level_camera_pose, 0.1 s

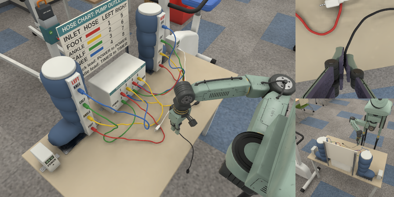R 146 822 527, 0 100 0, 75 0 66, 2. Base. Camera 913, 1 76 65, 100 -2 0
R537705382500600500575500566002 B500500500

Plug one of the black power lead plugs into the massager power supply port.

R537705382500600500575500566000
